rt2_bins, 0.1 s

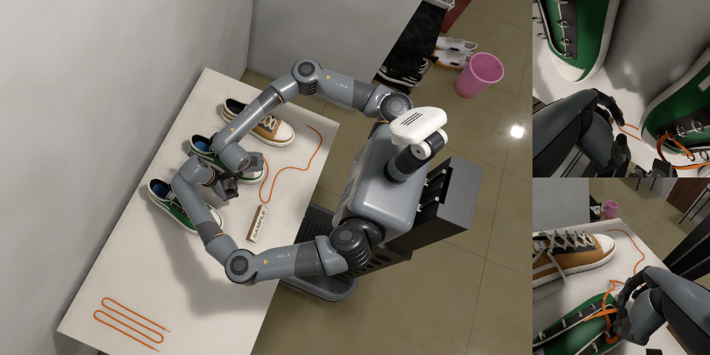R 466 -10 95, 37 -8 -93, -82 -50 -29, 0, tips 17 39 108, 24 51 110, 6 45 64, -14 43 56. L 457 67 88, -60 -69 -42, 17 -62 77, 4, tips 18 -32 108, 25 -61 109, 6 -43 75, -13 -40 67. Base. Camera 324 526 1452, 3 -35 -93, -92 -38 11

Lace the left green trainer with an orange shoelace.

0 128 128 126 128 128 119 255 128 128 128 128 128 128 128 128 128 128 128 128 128 128 128 128 128 128 244 128 128 128 128 128 128 128 128 128 128 128 128 128 128 128
